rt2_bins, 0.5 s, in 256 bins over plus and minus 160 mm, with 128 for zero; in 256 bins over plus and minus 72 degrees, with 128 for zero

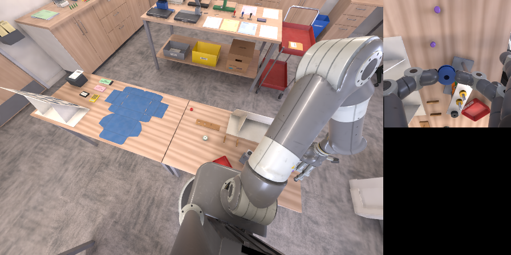R 356 -312 990, -2 0 -100, -99 17 2, 23, tips 0 -25 157, 30 95 176, 0 22 160, -30 95 176. Base. Camera 2 177 1721, 45 15 -88, 31 -95 0

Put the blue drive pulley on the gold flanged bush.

0 102 213 102 128 129 111 241 128 128 128 128 128 128 128 128 128 128 128 128 128 128 128
